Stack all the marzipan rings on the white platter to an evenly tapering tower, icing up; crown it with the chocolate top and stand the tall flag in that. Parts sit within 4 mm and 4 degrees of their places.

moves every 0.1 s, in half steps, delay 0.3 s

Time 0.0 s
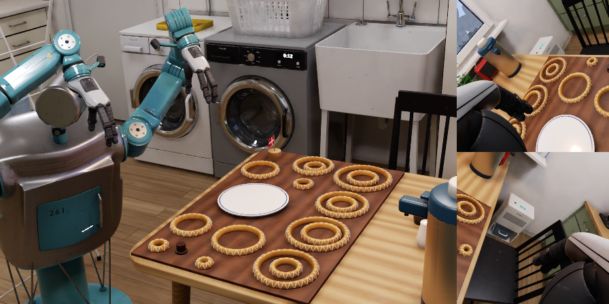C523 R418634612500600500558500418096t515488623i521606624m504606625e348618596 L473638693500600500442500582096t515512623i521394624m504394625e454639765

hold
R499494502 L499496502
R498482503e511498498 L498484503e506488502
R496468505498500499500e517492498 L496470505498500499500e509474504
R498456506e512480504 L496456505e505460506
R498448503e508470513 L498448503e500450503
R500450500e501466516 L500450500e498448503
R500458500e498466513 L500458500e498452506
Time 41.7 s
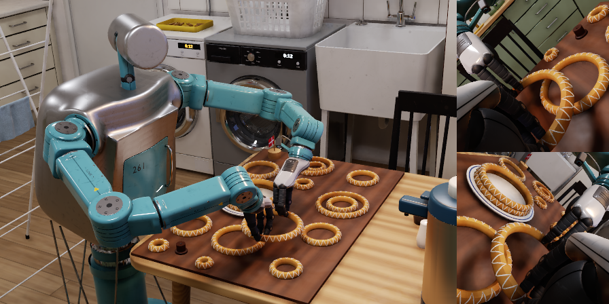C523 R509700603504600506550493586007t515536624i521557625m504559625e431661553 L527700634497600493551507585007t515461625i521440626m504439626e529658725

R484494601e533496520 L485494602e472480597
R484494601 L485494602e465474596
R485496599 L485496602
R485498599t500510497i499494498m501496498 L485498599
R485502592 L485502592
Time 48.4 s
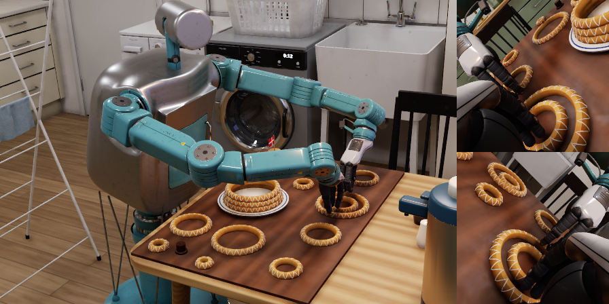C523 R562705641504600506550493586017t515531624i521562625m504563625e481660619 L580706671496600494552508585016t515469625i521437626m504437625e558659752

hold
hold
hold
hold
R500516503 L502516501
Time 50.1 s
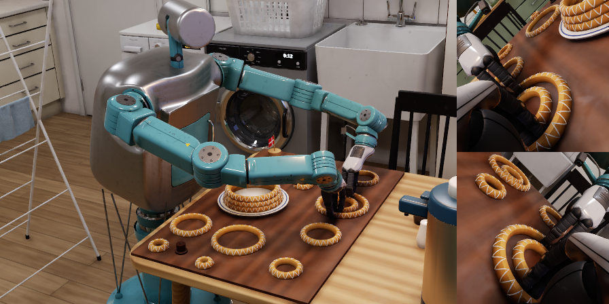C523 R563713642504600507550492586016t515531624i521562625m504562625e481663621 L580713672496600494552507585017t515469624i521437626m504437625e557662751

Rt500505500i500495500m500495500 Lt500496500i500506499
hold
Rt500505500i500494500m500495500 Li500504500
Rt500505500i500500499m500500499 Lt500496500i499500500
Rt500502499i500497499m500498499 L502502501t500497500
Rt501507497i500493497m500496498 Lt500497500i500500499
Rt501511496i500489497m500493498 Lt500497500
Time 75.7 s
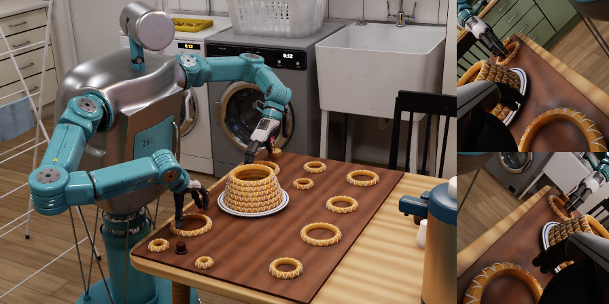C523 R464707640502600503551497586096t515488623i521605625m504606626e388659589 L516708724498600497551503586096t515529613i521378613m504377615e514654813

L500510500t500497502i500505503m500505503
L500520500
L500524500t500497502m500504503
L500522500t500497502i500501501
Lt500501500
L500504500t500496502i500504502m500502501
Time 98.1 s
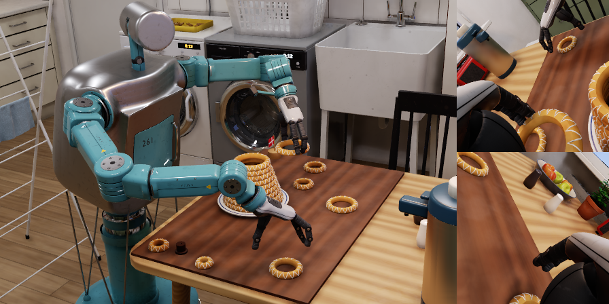C523 R523705586503600501600497508096t515484621i521605624m504610623e429657597 L533674679501600498466503594084t515502625i521402627m504404626e532644772

L430508480
L455520486
L476520492
hold
hold
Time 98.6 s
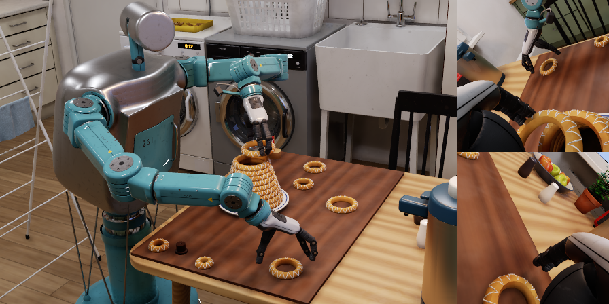C523 R524707580503600501600497508096t515484621i521605624m504610623e431658598 L510673671501600498466503594084t514502625i521402627m504404626e532642760

Rt500501500i500503498 L500502500
Rt500507503i500494501m500494502 L499508502
Rt500512503m500489502 L498514503
Rm500489501 L498514503
Rt500508501m500494500 L499512502
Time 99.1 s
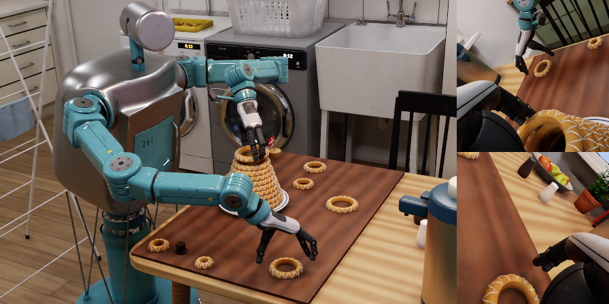C523 R524707580503600500600497507096t516485621i521605624m504609624e431658598 L508675671501600498466503594084t514502625i521402627m504404626e532643759

Rm500496500
Ri501507498m500499500
Rt500505501i501505499m500498500
Rt499500500i501506498
Rt500499500i500502499 Lt500488501i500505501m501506500
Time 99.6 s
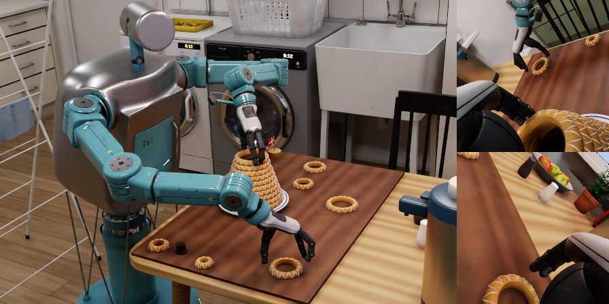C523 R524707580503600500600497507084t515497624i520595627m504597625e431658598 L508678671501600498466503594084t514502625i521402627m504404626e532644760

Lt500496500i500502500m500502500
L500498500t500501500i500499500m500499500
Lt500501500i500499500
Ri500504498 L500496500t500501501i500498500m500498500
Rt500502500i500507498m500499500 L506482502t500502500i500498499m500497500
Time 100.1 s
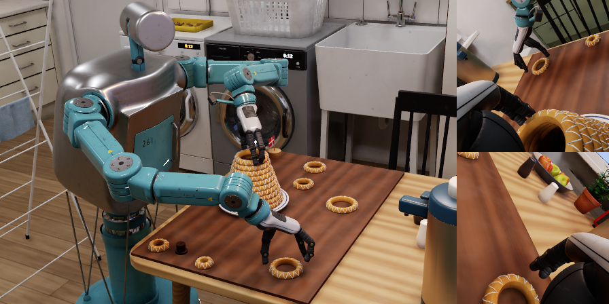C523 R524707580503600500600497507084t515498625i521596627m504596625e431658598 L508678671501600498466503594086t514504624i521402626m504404626e532644760

R501500498t500509501i500503499m500497500 L519470505t500504499i500495498m500494500
Rt500516501i500497500m500495500 L553490513t501504499i500495498m500493500
Rt500497499i500505498m500501500 L585520517t501504499i500496499
Rt500492499i501505498 L601542516i500499500
L601548509t500502500
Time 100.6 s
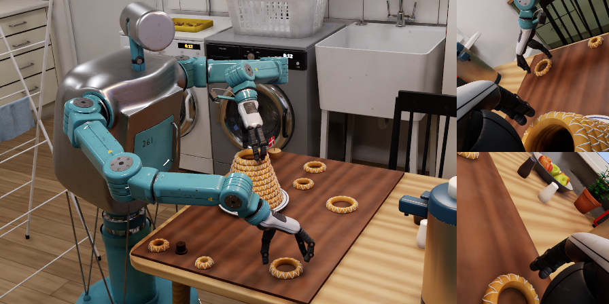C523 R524707580503600500600497508078t515502625i521596627m504594625e431658598 L511674672501600497466503594094t514507624i521398625m504399626e532643763

L598552499e497520520
Ri500504498 L598554489
Ri500504498 L596556480
Rt500502500i500507498 L591558469i500499500
Rt500509501i500503499m500497500 L586558460
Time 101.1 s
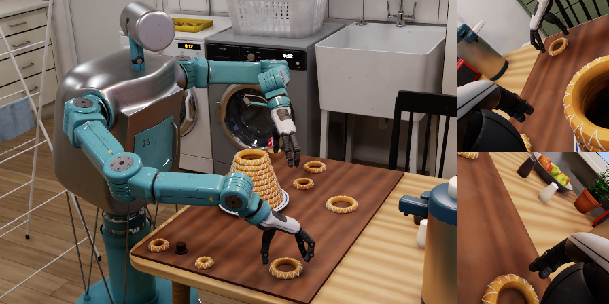C523 R524707580503600500600497507083t515497624i521595627m504596625e431657598 L537685674501600498466502594096t515512623i521396625m504395626e532649770

Rt500515501i500499500m500495500 L584556453
Rt500514501i500496501 L574550449
Rt500493499i500502498m500503500 L563544450
Ri500503498 L547536458
Ri500505497 L531524469
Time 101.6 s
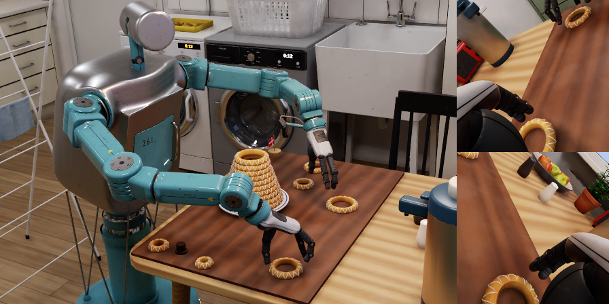C523 R524707580503600500600497507070t515508625i521593628m504593625e431657598 L562701665500600498466502594096t515511623i521395625m504395626e530656755

Ri500503498 L516512482
Rt500498500i500502499
hold
hold
L500510497t500496502i500503501m500502500
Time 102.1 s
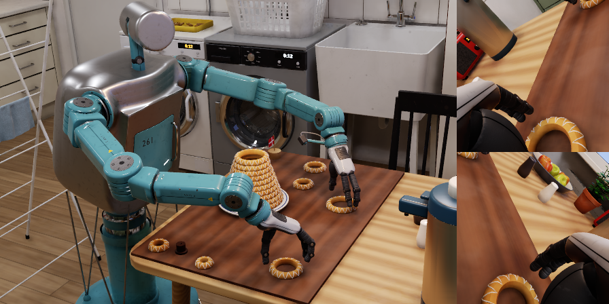C523 R524707580503600500600497507083t515498624i521596625m504596625e431657598 L571708658500600498466502594096t515511623i521396625m504395626e527658743

L500520497i500502501m500500499
L498524499500502500500t500491502i500505501m500502500
L497522500t500499500i500502500m500503500
L500512500t500495501i500502501
L500504500t500503499i500499499
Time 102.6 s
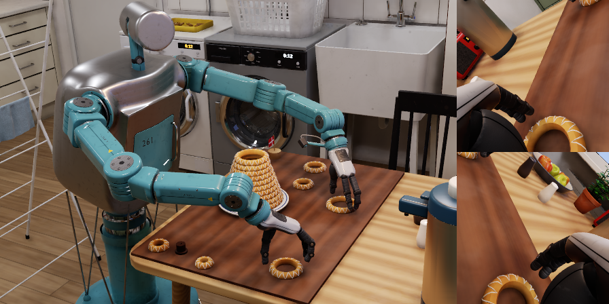C523 R524707580503600500600497507084t515497624i521597625m504596625e431657598 L571710657501600498466503594095t515507624i521398625m504396625e526659742

L500500500i500499500
hold
Lt500498500i500502500m500503500
Lt500494500i500505500m500505500
Lm500505500
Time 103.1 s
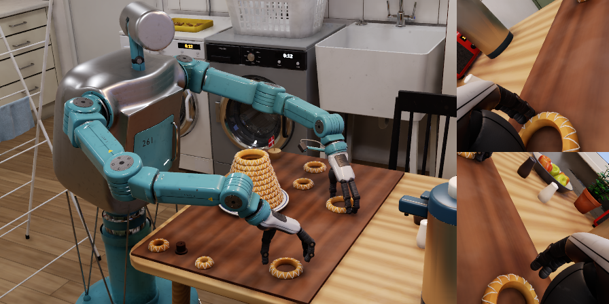C523 R524707580503600500600497507084t515497624i521597625m504596625e431657598 L571713657501600498467503594092t515506624i521399626m504399625e526660742

Lt500495500i500503500m500505500
Lt499495500i500504500m500505500
Lt499499500m500505500
Li500499500m500501500
Lt501492501i500502501m500501500
Lt501484501i500507501m500503500
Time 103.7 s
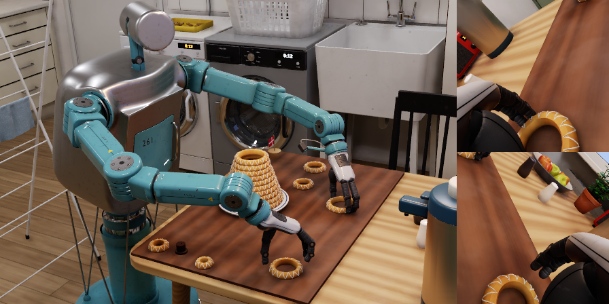C523 R524707580503600500600497507084t515497624i521597625m504596625e431657598 L571713657501600498467503594080t515500624i521405626m504406625e526660742

Lt501480500i499512501m500505500
Lm500506500
L500498500m500507500
L500494500i500511501
L500488500
L500480500e506484505
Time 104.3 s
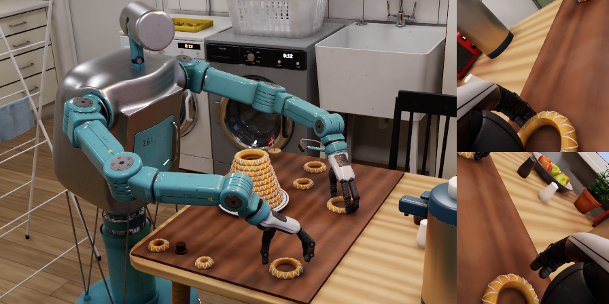C523 R524707580503600500600497507084t515497624i521597625m504596625e431657598 L571712657501600498467503594076t515497625i521406626m504407625e526660742

L498468499
L494454501
L481434505
L464418508
L446416512
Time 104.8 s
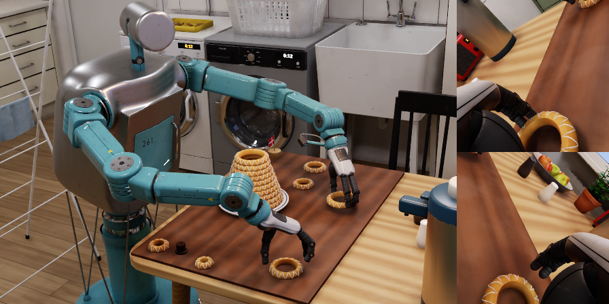C523 R524707580503600500600497507084t515497624i521597625m504596625e431658598 L570705657501600498467503594075t516497625i522406626m504407625e528656744

L435422516
L427430517e510464543
L420434519
L414440520
L411446521
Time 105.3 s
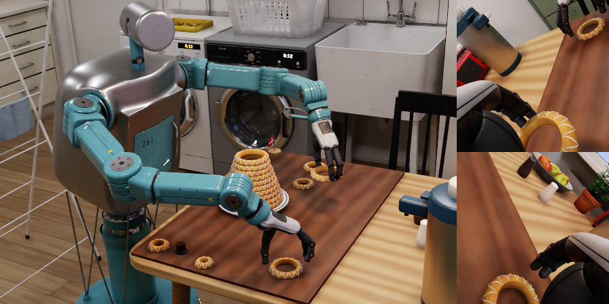C523 R524707580503600500600497508084t515497624i521597625m504596625e431658598 L556684660502600497467503594075t516497625i522406626m504407625e531647754

L407454520
L406458521
L403466522e500474507
L403474522e499474502
L409488521
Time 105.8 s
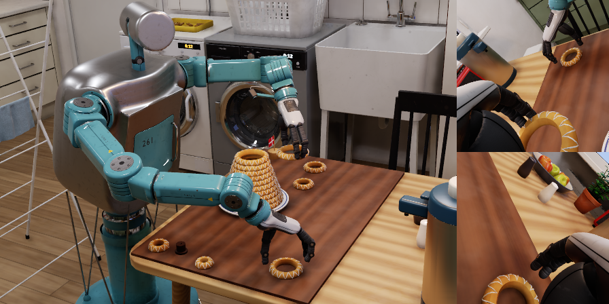C523 R524707580503600500600497508084t515497624i521597625m504596625e431658598 L532671666502600497467503594075t516497625i522406626m504407625e532641760

L421502518
L446516512
L468526506
L486520502
hold
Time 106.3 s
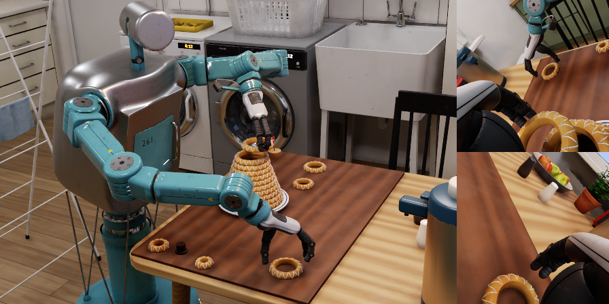C523 R524707580503600500600497508084t515497624i521597625m504596625e431657598 L510669671501600497467503594075t516497625i522406626m504407625e532638760

hold
hold
R500510500 L499506502
R500522500 L496514505
R499526502 L498516503
R499520502 L500510500
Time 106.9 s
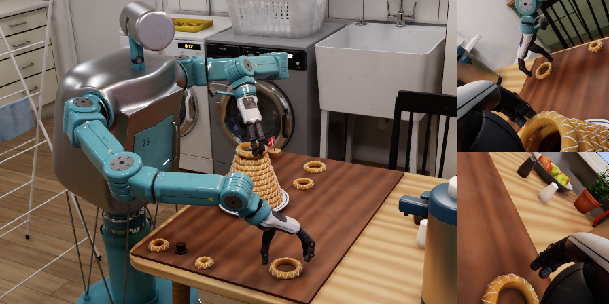C523 R524708580503600500600497507084t515497624i521597625m504596625e431658599 L508672671501600498467503594075t516497625i522406626m504407625e532639760

R500512500 L500504500
hold
hold
hold
Rt500505500i500493500m500495500 L500500500t500492500i499506500m500503500
